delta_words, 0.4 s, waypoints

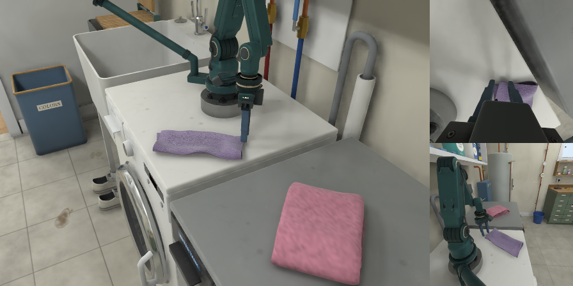R 82 568 828, -2 100 -9, -20 -9 -97, 30. Camera 595, 0 59 81, 100 0 0

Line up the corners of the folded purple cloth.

R down 12
